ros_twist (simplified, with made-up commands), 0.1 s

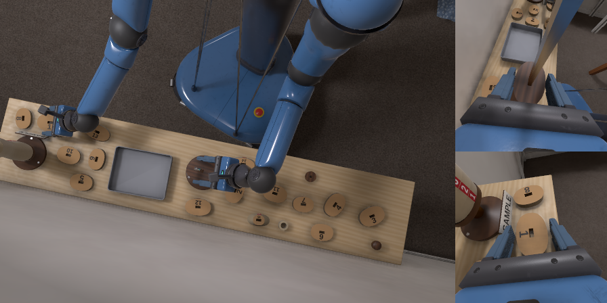R 582 -411 22, 34 -69 -64, -90 -45 0, 69. L 448 113 156, 30 -71 -64, -92 -39 0, 59. Base. Camera 447 206 1389, -7 -5 -100, -54 84 0

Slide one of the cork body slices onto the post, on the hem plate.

right_twist: {linear: {x: 0.000, y: -0.002, z: -0.005}, angular: {x: 0.00, y: 0.00, z: 0.00}}
right_gripper: {position: 0.042}
left_twist: {linear: {x: 0.009, y: 0.004, z: -0.200}, angular: {x: 0.00, y: 0.00, z: 0.00}}
left_gripper: {position: 0.041}
cmd_vel: {linear: {x: 0.000, y: 0.000}, angular: {z: 0.00}}
